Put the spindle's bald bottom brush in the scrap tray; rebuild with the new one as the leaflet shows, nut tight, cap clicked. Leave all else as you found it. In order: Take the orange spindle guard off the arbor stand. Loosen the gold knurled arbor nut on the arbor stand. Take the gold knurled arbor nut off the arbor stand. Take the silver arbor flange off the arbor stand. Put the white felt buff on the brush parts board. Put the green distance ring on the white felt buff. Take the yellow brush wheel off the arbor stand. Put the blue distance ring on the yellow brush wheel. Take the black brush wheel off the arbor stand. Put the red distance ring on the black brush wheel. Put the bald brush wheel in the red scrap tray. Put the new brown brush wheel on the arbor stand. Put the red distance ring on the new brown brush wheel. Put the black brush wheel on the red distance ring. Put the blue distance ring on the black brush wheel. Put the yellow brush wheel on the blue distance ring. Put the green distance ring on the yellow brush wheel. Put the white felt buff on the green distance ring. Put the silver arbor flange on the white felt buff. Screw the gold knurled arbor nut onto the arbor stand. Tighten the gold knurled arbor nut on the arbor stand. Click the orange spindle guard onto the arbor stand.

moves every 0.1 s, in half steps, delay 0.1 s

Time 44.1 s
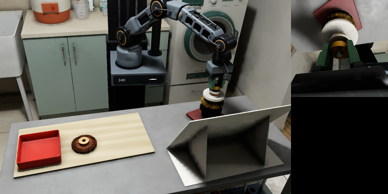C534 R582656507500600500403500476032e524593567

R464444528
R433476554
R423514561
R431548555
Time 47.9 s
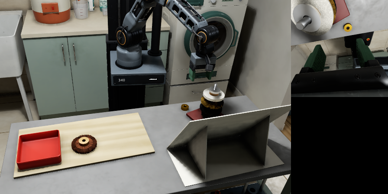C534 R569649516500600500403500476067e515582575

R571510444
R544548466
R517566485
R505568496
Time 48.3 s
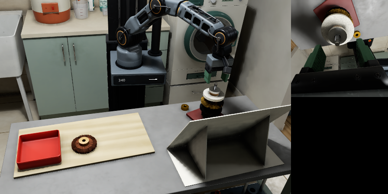C534 R581651507500600500403500476067e523591568

R502552499
R500526500
hold
hold
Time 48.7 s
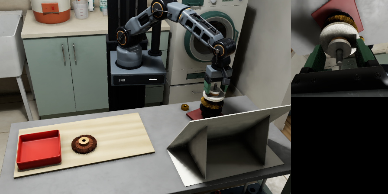C534 R582661507500600500403500476067e525594566

hold
R498500501500500500460
R498500501500500500460
R500500500500500500460
hold
R500500500500500500460
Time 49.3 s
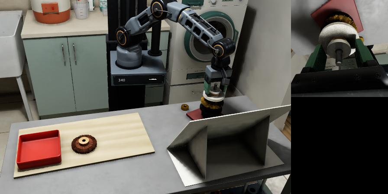C534 R582662507500600500403500476060e525594566

R500500500500500500460
R500500500500500500490
R500500500500500500490
R500488500500500500490
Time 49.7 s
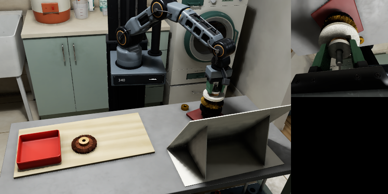C534 R582662507500600500403500476043e525594566

R500466500
R500446500
R500438500
R475446503500502500500
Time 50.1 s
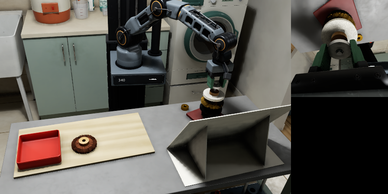C534 R582654507500600500403500476043e524592567

R429464509500506500500
R396488514500508500500
R388514515500510500500
R399542515501510502500
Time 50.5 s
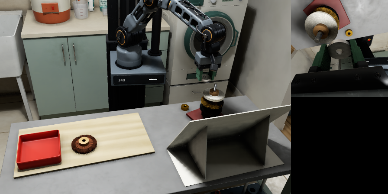C534 R566648509501600499402500480043e515584572

R410566511501508502500
R418580510501508502500
R423586510500508500500
R424586512500506500500
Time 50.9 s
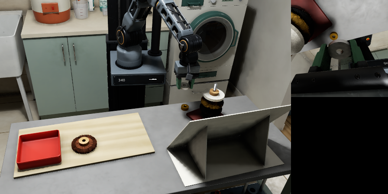C534 R547663511500600500401500487043e506578575

R425588514500506500500
R428588512500508500500
R427588510500508500500
R440590509500506500500
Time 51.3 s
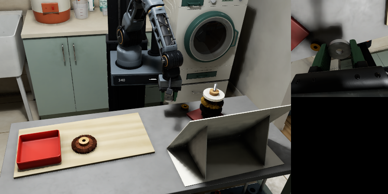C534 R530684513501600500400501493043e502579570

R459596506
R479580503499502503500
R492552502
R500522500
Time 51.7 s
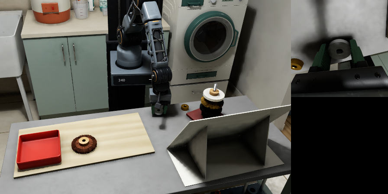C534 R524700514500600500400500495043e503584563

hold
R500500500
hold
hold
R500500500500500500517
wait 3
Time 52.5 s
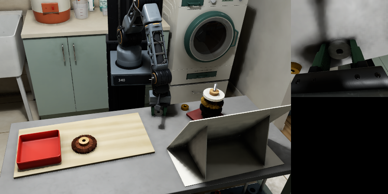C534 R524701514500600500400500495043e503585562

hold
hold
hold
hold
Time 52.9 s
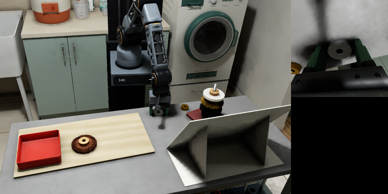C534 R524702514500600500400500495060e503585562

R502484499
R504454500
R519428498500498500500
R541416494500494500500
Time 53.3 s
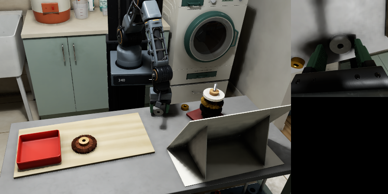C534 R525693514500600500400500494060e502582567

R562414491500492500500
R570414489502492499500
R571416491502492499500
R571418491500494500500
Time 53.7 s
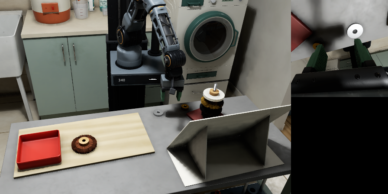C534 R538677512500600500401500489060e504579572

R573416490500494500500
R572416488500492500500
R574420489500492500500
R579426489500492500500
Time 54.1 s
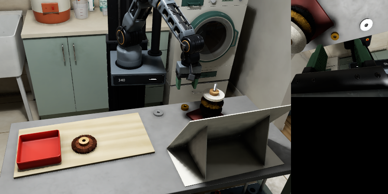C534 R553659510500600500401499484060e507578575

R585440488502492499500
R597460485502492499500
R595490486500492500500
R583520489
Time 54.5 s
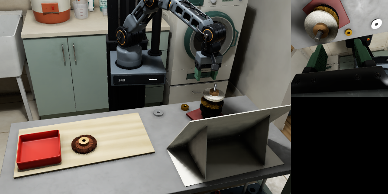C534 R572647508500600500402500478060e515584571

R556544491499498498500
R524560495
R504566498
R498564501
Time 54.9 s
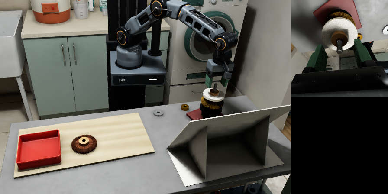C534 R582657507500600500403500476060e524592567

R498548501
R500524500
hold
hold
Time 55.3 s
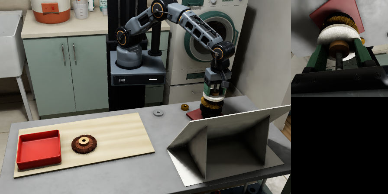C534 R582665507500600500403500476060e525594566

R500500500500500500460
R500500500500500500460
R500500500500500500460
R500498500500500500460
R498498501500500500460
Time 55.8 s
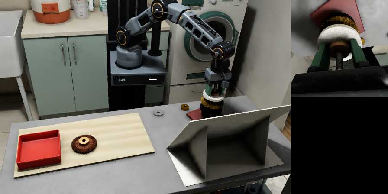C534 R582665507500600500403500476042e525594566

R500500500500500500462
R499500498
hold
R500492500
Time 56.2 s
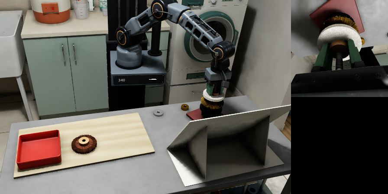C534 R582665507500600500403500476036e525594566

R500452500
R500410500
R498404501
R493426499
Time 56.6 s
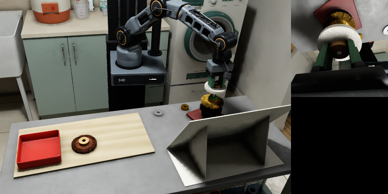C534 R582652507500600500403500476036e524592567

R461456488500506500500
R422474475500514500500
R400488470502518499500
R398496471500518500500
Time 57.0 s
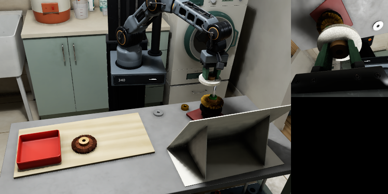C534 R571643504500600500401500483036e518588568

R402512471501516502500
R403524473501516502500
R408540473500516500500
R413550475498514501500
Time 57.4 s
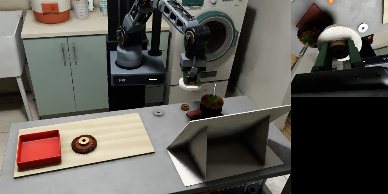C534 R550647497500600500400500495036e508583568

R416556476498514501500
R416556476501514502500
R413556475500514500500
R415556474500514500500
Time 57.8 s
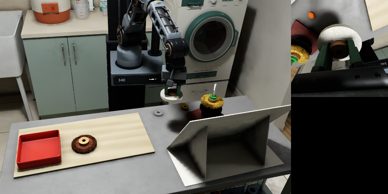C534 R532659492500600500400500506036e502582566

R416556476500514500500
R416556476501512502500
R416558476498512501500
R417558475498514501500
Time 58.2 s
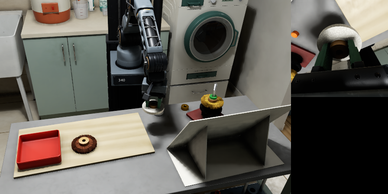C534 R514671486500600500401500515036e496585560

R418560477500514500500
R424562479500512500500
R444572484500508500500
R468578493498506501500
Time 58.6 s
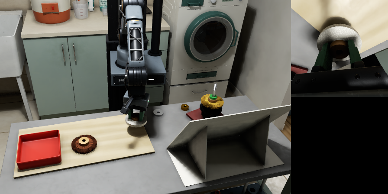C534 R497684481501600500403500525036e490590553

R488560497
R497532499
R500512500
hold
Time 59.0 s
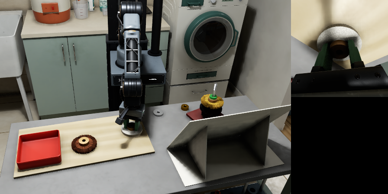C534 R494695480500600500404500527036e488596548

hold
R500502500500500500520
hold
hold
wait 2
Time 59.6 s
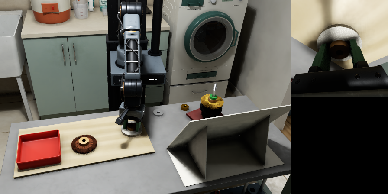C534 R494695480500600500404500527048e488596548

hold
R504484500
R510454502498498501500
R528434507490496502500
